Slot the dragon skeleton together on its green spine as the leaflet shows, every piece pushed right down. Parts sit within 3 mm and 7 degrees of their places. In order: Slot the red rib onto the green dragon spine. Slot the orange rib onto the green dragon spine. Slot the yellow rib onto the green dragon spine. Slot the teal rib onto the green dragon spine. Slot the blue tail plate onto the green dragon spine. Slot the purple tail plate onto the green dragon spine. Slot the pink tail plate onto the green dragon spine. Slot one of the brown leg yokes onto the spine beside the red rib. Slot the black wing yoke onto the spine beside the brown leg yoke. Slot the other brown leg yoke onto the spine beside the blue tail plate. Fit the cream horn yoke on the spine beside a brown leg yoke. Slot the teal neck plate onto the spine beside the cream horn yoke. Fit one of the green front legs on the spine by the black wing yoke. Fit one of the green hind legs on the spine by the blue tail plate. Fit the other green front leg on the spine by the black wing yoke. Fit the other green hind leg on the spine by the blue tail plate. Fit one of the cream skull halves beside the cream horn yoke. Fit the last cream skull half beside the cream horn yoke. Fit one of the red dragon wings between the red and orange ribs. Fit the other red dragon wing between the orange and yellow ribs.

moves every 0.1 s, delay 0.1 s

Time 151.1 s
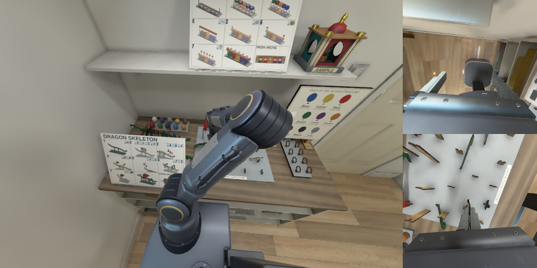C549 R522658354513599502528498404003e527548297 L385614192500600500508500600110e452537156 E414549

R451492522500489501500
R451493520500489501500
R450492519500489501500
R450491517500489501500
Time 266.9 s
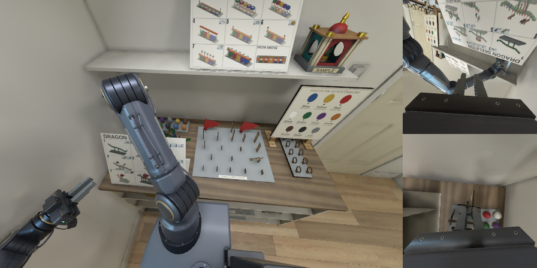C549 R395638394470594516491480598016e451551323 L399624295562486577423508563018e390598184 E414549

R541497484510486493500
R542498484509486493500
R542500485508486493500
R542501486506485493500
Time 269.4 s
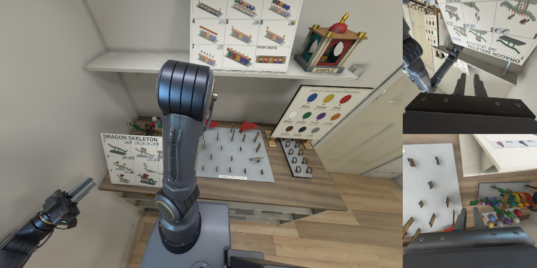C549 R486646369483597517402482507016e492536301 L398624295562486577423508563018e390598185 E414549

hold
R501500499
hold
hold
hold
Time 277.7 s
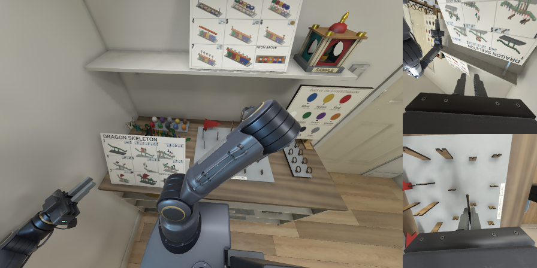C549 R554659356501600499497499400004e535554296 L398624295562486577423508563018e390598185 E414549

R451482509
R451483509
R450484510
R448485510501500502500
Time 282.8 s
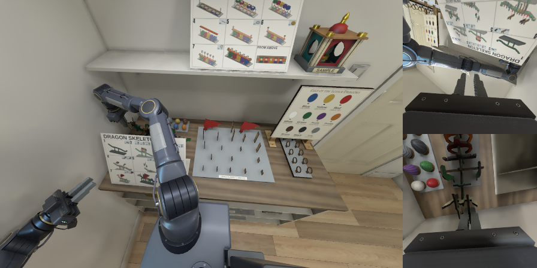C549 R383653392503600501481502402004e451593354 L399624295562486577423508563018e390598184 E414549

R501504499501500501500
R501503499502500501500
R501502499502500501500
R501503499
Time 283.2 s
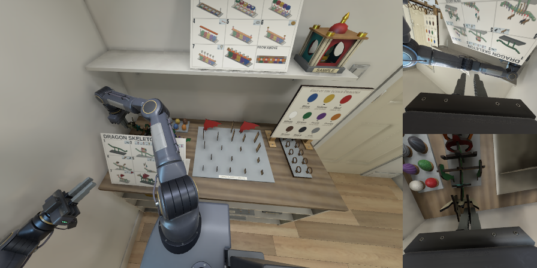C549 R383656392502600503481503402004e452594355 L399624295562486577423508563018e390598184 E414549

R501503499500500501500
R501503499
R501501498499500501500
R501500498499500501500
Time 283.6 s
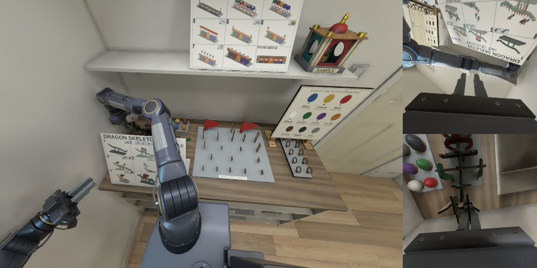C549 R383657393501600503481504402004e453594355 L399624295562486577423508563018e390598184 E414549

R501499499499500501500
R501499499499500501500
hold
hold
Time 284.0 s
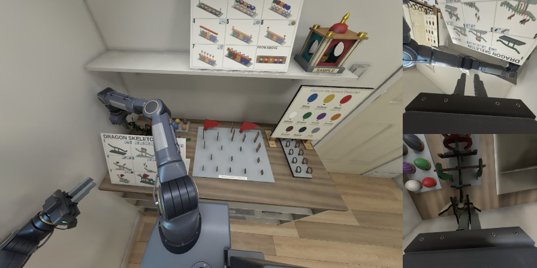C549 R383657392500600501481501402004e453595356 L399624295562486577423508563018e390598184 E414549

R501499499500500500510
R501498499500500500509
hold
hold
hold
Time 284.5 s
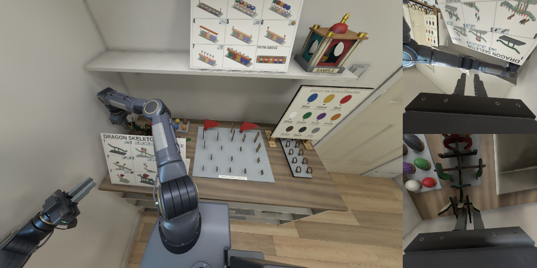C549 R383657392500600501481501402014e453595356 L399624295562486577423508563018e390598184 E414549

hold
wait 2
R497487500
R494474501
R500464500501500501500
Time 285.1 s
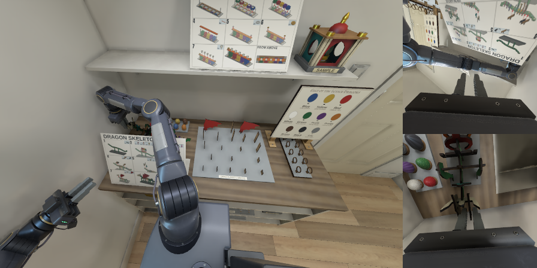C549 R383656393500600501481501402013e453594355 L399624295562486577423508563018e390598184 E414549

R512462500503501501500
R529465501504502501500
R542473501505502500503
R550484502505502500500
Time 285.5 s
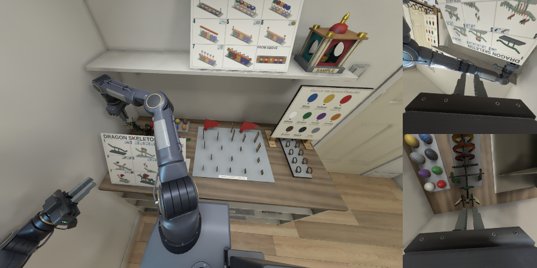C549 R390639394499600506479506402013e458585354 L399624295562486577423508563018e390598184 E414549

R553493502505503500500
R553499502504503499500
R555502502504503499500
R556504502504502498500
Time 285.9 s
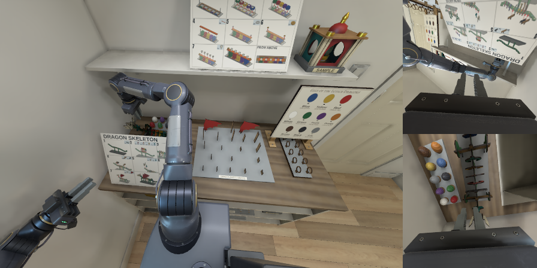C549 R412637395500599514476513404016e480574352 L399624295562486577423508563018e390598184 E414549

R555505502504502497500
R554506502503501496500
R554506502501500495500
R555507502500499493500e521488484
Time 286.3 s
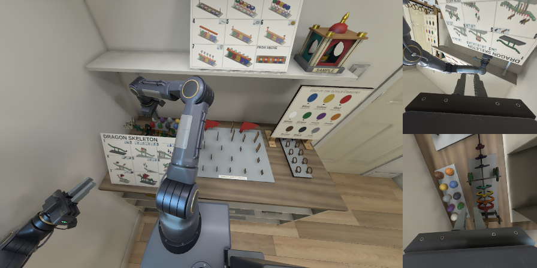C549 R436640396505598519474519405016e496566344 L398624295562486577423508563018e390598184 E414549

R556508502500498492500e518489485
R554508503499498494500e518493487
R555507504498498495500
R554505504497498496500
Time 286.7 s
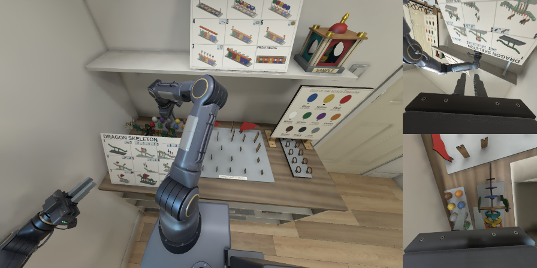C549 R457643397513597518478521405016e505561337 L398624295562486577423508563018e390598185 E414549

R555505504497498496500
R555505504497499496500
R554504505497499496500
R553504505497499497500
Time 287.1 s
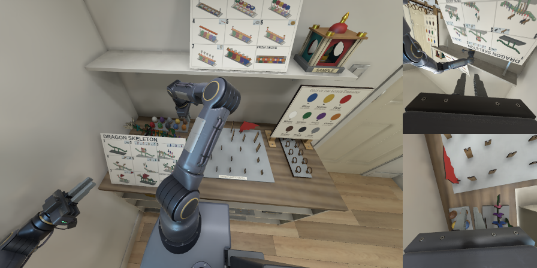C549 R480646399519597514482518403016e514561332 L398624295562486577423508563018e390598184 E414549

R555505504497499497500
R554504505497498497500
R553504505497498497500
R553504505497499498500
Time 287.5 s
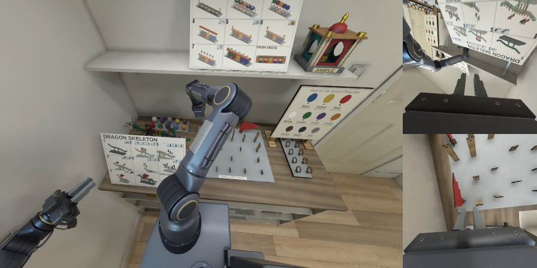C549 R507648402523597509486513402016e522564329 L398624295562486577423508563018e390598185 E414549

R554504505498499498500
R554504505498499497500
R554504505497499497500
R553503505497499498500
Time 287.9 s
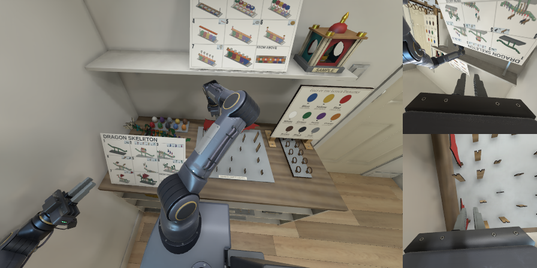C549 R530650405526596506488509401016e529569328 L398624295562486577423508563018e390598185 E414549

R554504505497499498500
R554504505497499498500
R554504505497499498500
R551503505497499498500
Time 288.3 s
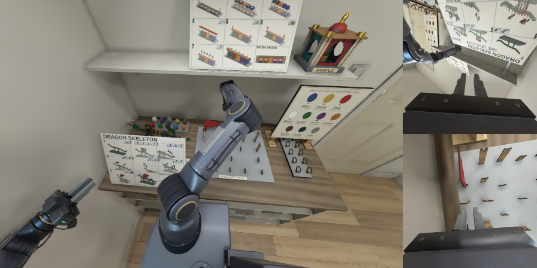C549 R550652407528596502489505401016e535577329 L398624295562486577423508563018e390598184 E414549

R545503505497499498500
R538502504498499498500
R529502503499499498500
R517504501
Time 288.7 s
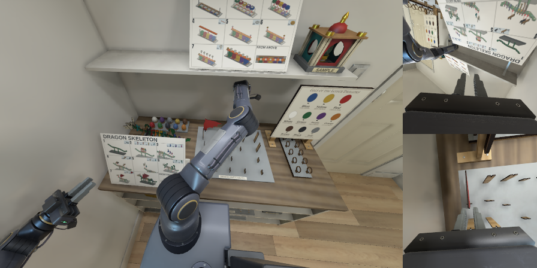C549 R572654409530595497491500400016e537587334 L398624295562486577423508563018e390598184 E414549

R506506499
R501504499
R500501499500500500500
hold
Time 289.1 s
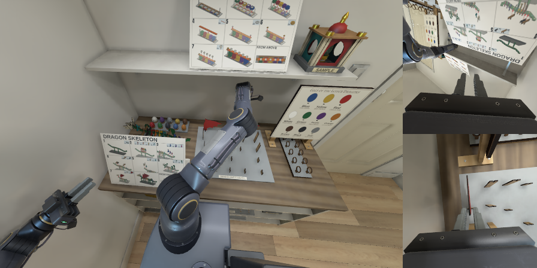C549 R574656409531595497491500400016e537591335 L398624295562486577423508563018e390598184 E414549

hold
hold
hold
R499500499
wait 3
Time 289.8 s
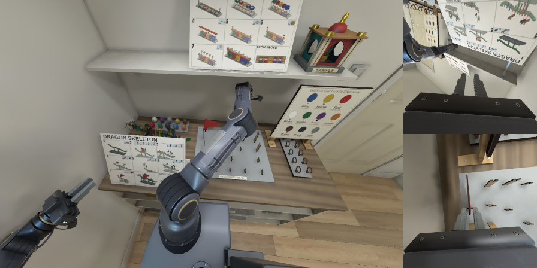C549 R574656409531595497491500400016e537591335 L398624295562486577423508563018e390598184 E414549

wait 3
R500509500
R501519500
R501523500
R501522499
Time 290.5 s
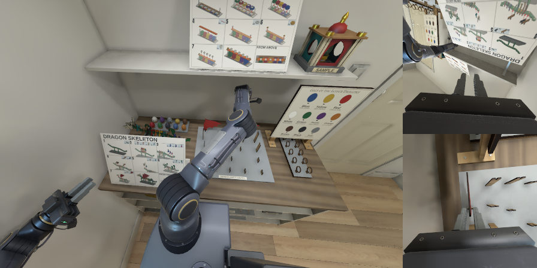C549 R574662410531595497491500400016e537593336 L398624295562486577423508563018e390598184 E414549

R500522499
R500522499
R500523499
R500521499
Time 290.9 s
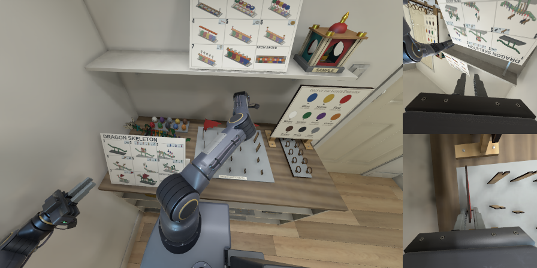C549 R574671410531595497491500400016e538598337 L398624295562486577423508563018e390598184 E414549

R500514499
R500506499
R501502499
hold
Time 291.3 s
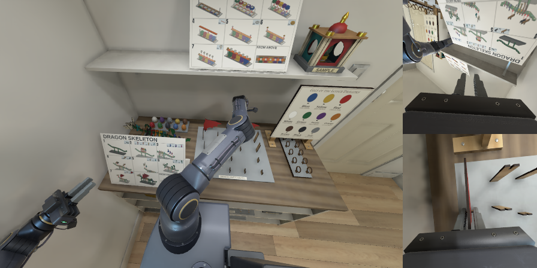C549 R574677410531595497491500400016e538601337 L398624295562486577423508563018e390598184 E414549

hold
R500499499500500500484
hold
hold
hold
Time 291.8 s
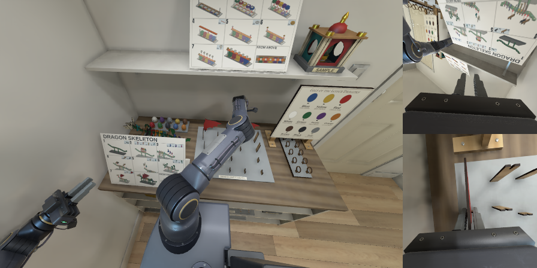C549 R574678410531595497491500400006e538602338 L398624295562486577423508563018e390598184 E414549

hold
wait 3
R500497499501500499500
R500495499501500497500
R500491499
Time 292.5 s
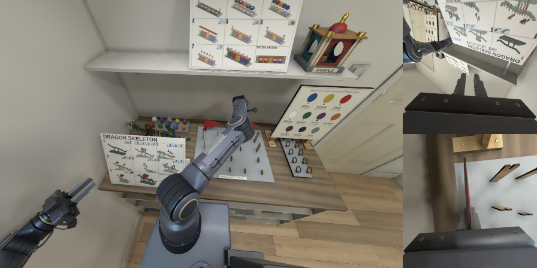C549 R574677410532595497491500400004e538601337 L398624295562486577423508563018e390598184 E414549

R500489499
R500491499
R500495499
hold
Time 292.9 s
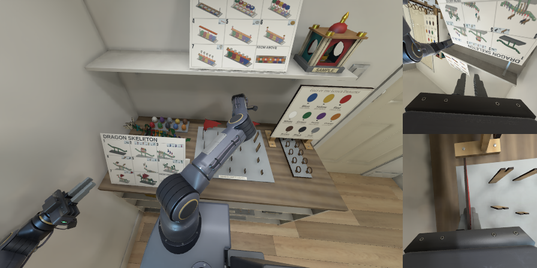C549 R574674410534594498491501400004e538598337 L398624295562486577423508563018e390598184 E414549

hold
R499487498500499500500
R495474496500498500500
R484465491500498500500
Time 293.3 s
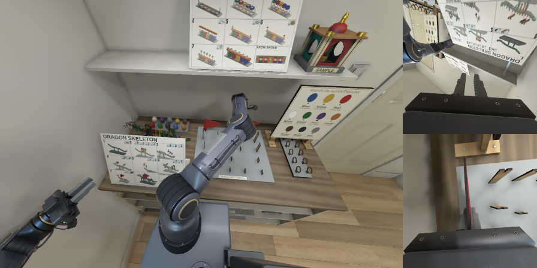C549 R574672409534594498492500400004e538597336 L398624295562486577423508563018e389598184 E414549

R472465486499498500500
R463469483499498500500
R456475482
R454481482
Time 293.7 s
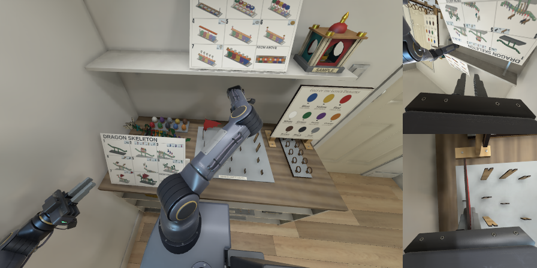C549 R562658405534594499495500400004e537582330 L398624295562486577423508563018e390598184 E414549

R451485482500501500500e484470492
R452488482
R450490482500502501500
R451491482
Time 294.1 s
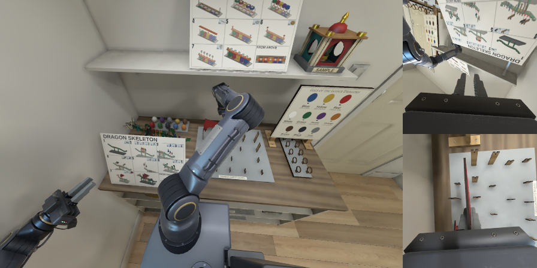C549 R541651397535594498495500400004e531568325 L398624295562486577423508563018e390598185 E414549

R451492483500502500500
R450493484500502500500
R450494485500502501500
R448493485500502501500
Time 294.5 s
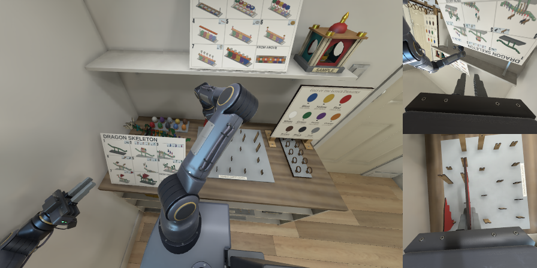C549 R522648391535594498492501400004e523560324 L398624295562486577423508563018e390598185 E414549

R450493486
R450494488501502501500
R449495489501502501500
R448495490501502501500
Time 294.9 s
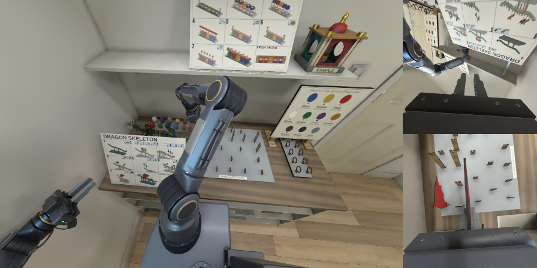C549 R497645385534594498489501401004e515556327 L398624295562486577423508563018e390598185 E414549

R447495492
R449496494501502501500
R447497495
R447497496501502501500
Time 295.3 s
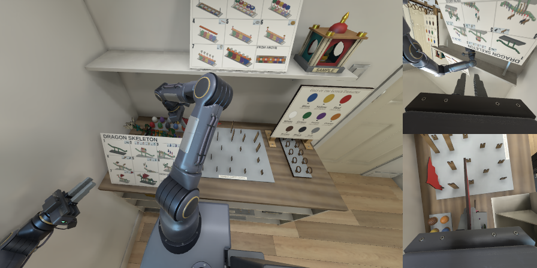C549 R474643382534594498486503401004e507558333 L398624295562486577423508563018e390598185 E414549

R447497497501502502500
R448498497
R449499498500501501500
R447500499
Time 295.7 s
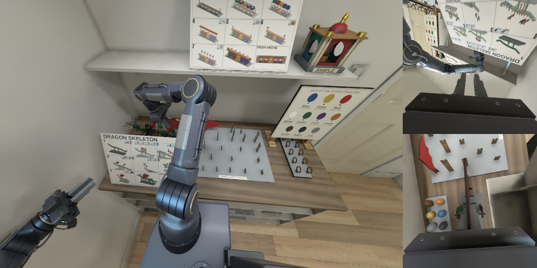C549 R451643381532595498484503401004e496564343 L398624295562486577423508563018e390598184 E414549

R448502499500501500500
R450503499499501500500
R455504499499501499500
R463504500498501499500
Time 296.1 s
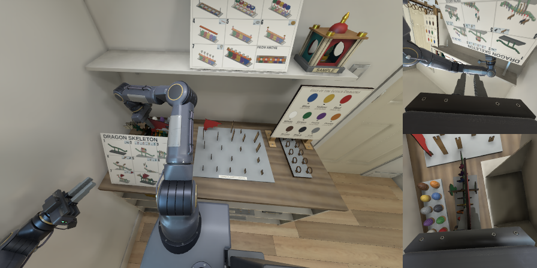C549 R428644381532595496482502402004e480575352 L398624295562486577423508563018e390598184 E414549

R473504500
R485505500499500500500
R496506499
R501504499
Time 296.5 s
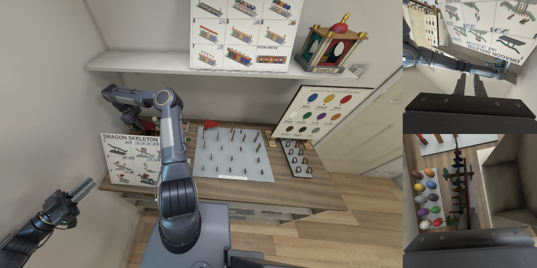C549 R415646382534594493481500402004e468582355 L399624295562486577423508563018e390598184 E414549

hold
hold
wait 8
R502501499502500500500
R501504500504500499500
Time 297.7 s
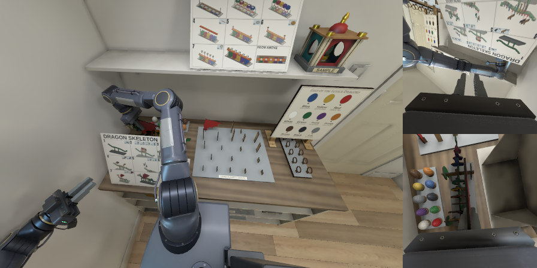C549 R415648382533594493481500402004e467583355 L399624295562486577423508563018e390598184 E414549

R501506500
R501507499
R501507499
R501506499
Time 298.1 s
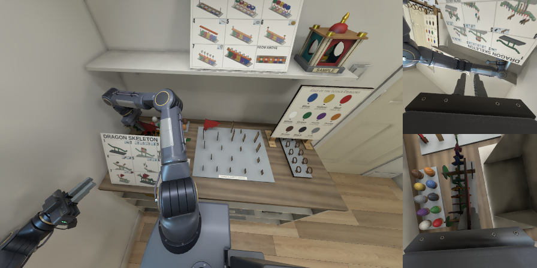C549 R415650382534594497481503402004e467583355 L399624295562486577423508563018e390598184 E414549

R501504498502500500500
R501503498504500500500
R500503498
R501503499501500500500e497499499
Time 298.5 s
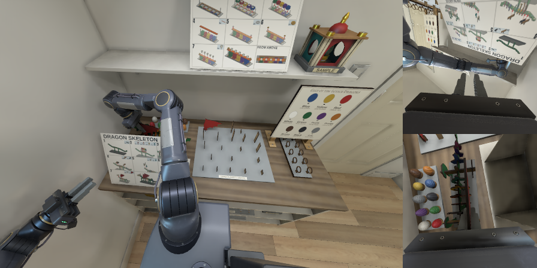C549 R415653382534594499481506402004e468584355 L399624295562486577423508563018e390598184 E414549

R501503499499500500500
R501502499
R501502500498500500500
R501500500497500501500
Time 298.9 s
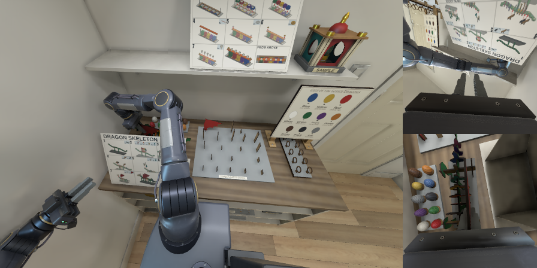C549 R415655382535594499481506402004e467584355 L399624295562486577423508563018e390598184 E414549

R501499500
R501499500499500500500
hold
R501499499
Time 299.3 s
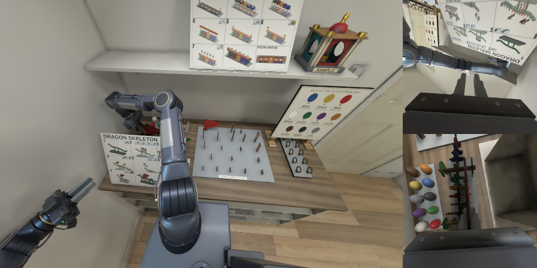C549 R415655382534594496481503402004e467585356 L399624295562486577423508563018e390598184 E414549

hold
hold
hold
R501499499500500500510
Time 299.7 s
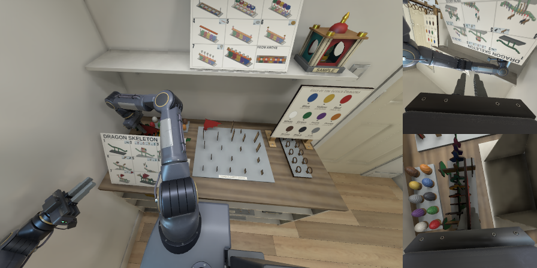C549 R415655382534594496481503402004e467585356 L399624295562486577423508563018e390598184 E414549

R501499499500500500509
hold
hold
hold
hold
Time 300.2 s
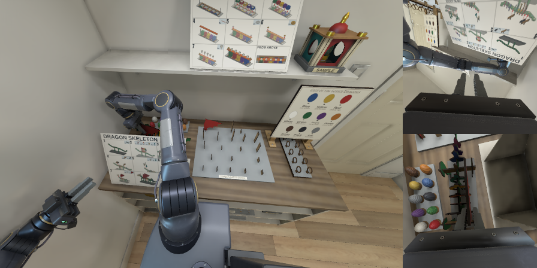C549 R415655382534594496481502402013e467585356 L399624295562486577423508563018e390598184 E414549

hold
hold
R494490500
R486480502
R480472503
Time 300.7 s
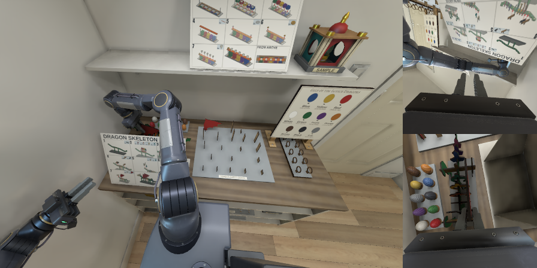C549 R414654382534594496481502402013e466585356 L399624295562486577423508563018e390598184 E414549

R481469502502500500500
R491464500507501500500
R506462499511501501503
R524465499513499502500
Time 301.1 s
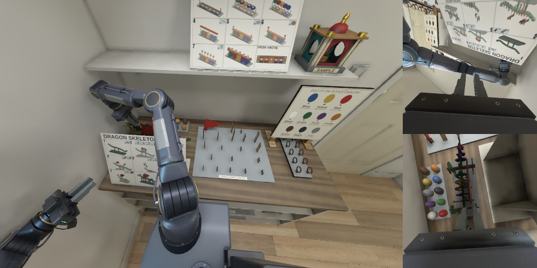C549 R407638384534594502481509402013e459582353 L399624295562486577423508563018e391598184 E414549

R538472499513495503500
R546486502508491504500
R548499505503489505500e549470480
R546510509500492507500
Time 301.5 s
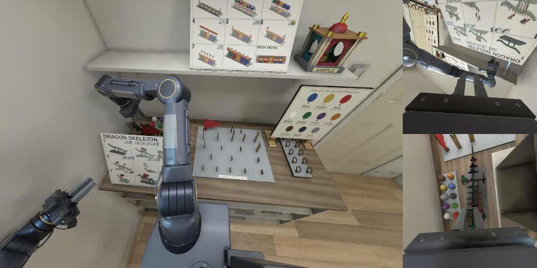C549 R423630385528594519489523403016e477566346 L399624295562486577423508563018e390598185 E414549

R544515511498496510500
R543518514497501512500
R544519515497505513500
R542519515497507513500
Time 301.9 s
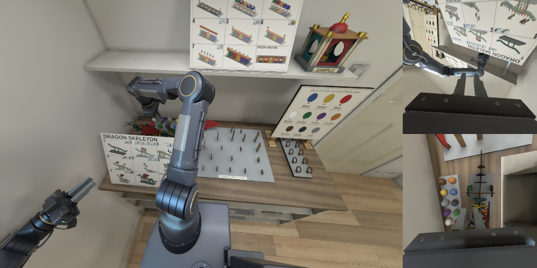C549 R440636389515597518491520402016e496559338 L398624295562486577423508563018e390598185 E414549

R543519515496507513500
R543517515496505513500
R544516516497504513500
R544513517497502513500
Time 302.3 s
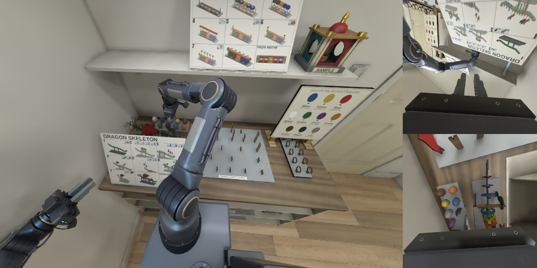C549 R458644396497599512479511403016e512562335 L398624295562486577423508563018e390598184 E414549

R544511517497499513500
R544509517498497513500
R543508517499497513500
R543507517500496513500
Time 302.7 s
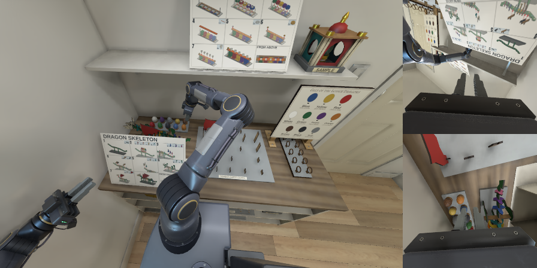C549 R479650405474596508478502402016e529575333 L398624295562486577423508563018e390598184 E414549

R542506517501494513500
R541505516501494512500
R537504515501494511500
R531502512502495510500
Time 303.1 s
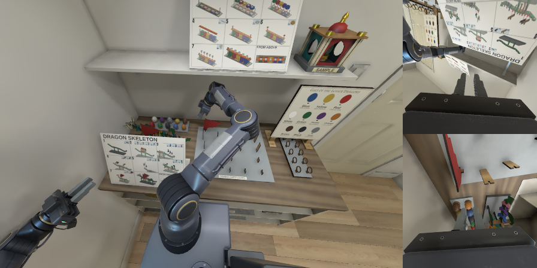C549 R497653412456589505486499401016e539590332 L398624295562486577423508563018e390598184 E414549

R523502508502496507500
R512504504501498504500
R504506501500499501500
R500504499
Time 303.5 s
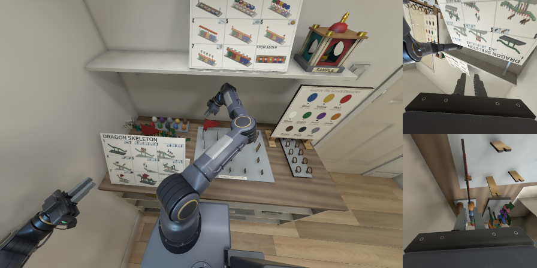C549 R505655416447585504491500400016e541600335 L398624295562486577423508563018e390598184 E414549

R500501499
hold
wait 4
R500508499
R500518499
